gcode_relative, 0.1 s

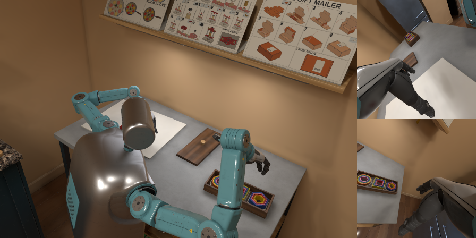R 436 -363 390, 0 0 -100, 100 0 0, 96, tips 15 -12 123, 21 106 124, 4 106 125. L 369 382 102, 1 0 -100, -55 84 -1, 72, tips 15 13 123, 15 -104 124, 6 -43 74. Base. Camera -149 -897 1110, 40 72 -56, 89 -45 6

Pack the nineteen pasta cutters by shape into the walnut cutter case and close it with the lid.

T2 G91 G1 X-14.4 Y18.9 Z-0.2 A-0.1 B0.0 C-2.0 S71.5
